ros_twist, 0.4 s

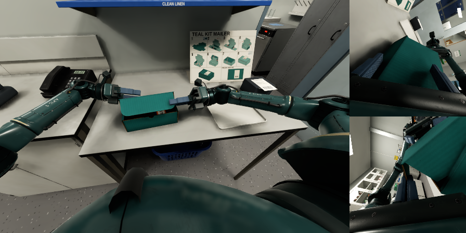R 437 -113 134, 5 100 0, 48 -2 -88, 2. L 569 15 101, -10 -96 -27, -69 -13 71, 110. Base. Head -17 46. Camera 106 -23 415, 66 -20 -72, -29 -96 0

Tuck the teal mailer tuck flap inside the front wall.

right_twist: {linear: {x: -0.006, y: 0.000, z: 0.011}, angular: {x: 0.02, y: 0.28, z: 0.01}}
right_gripper: {position: 0.000}
left_twist: {linear: {x: 0.000, y: 0.000, z: 0.000}, angular: {x: 0.00, y: 0.00, z: 0.00}}
left_gripper: {position: 0.110}
cmd_vel: {linear: {x: 0.000, y: 0.000}, angular: {z: 0.000}}
head: {pan: 0.00, tilt: 0.00}
